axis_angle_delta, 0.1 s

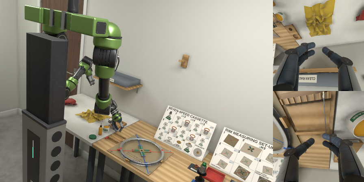R 517 -44 47, 23 -12 -97, 1 99 -12, 20, tips 0 -19 145, 12 18 147, -12 18 147. L 544 342 324, 36 -11 -93, 31 95 0, 18, tips 0 18 145, 12 -17 147, -12 -17 147. Base. Camera -751 -993 914, 79 52 -31, 59 -80 16

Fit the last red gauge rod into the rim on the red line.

right position: -5.3 0.5 0.3; rotation: 0.44 0.90 0.01 6.2; gripper: 2.0; thumb: 0.0 0.0 0.0; index: 0.0 0.0 0.0; middle: 0.0 0.0 0.0
left position: 0.0 0.0 0.0; rotation: 0.99 0.01 0.14 0.1; thumb: 0.0 -0.1 0.0; index: 0.0 0.1 0.0; middle: 0.0 0.0 0.0
base: 0.0 0.0 0.0
